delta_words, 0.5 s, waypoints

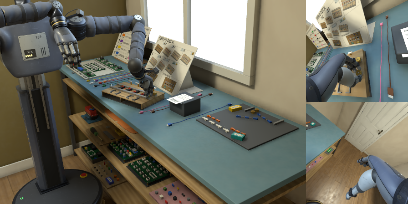R -340 376 1322, 0 100 0, 53 0 -85, 96, tips 15 -12 123, 21 106 124, 4 106 125, -13 107 122, -28 104 102. L -59 681 1675, 0 100 0, -37 0 -93, 12, tips 15 -32 124, 24 -60 125, 5 -60 125, -10 -43 56, -22 -41 51. Base. Camera 1544, -2 40 92, 100 5 0

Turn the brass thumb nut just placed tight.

R right 0 tipaway 0t500500500 L up 1 away 1 cw 57 close 12t500484494i499506498m500506497r500500500l500500500 B500500500
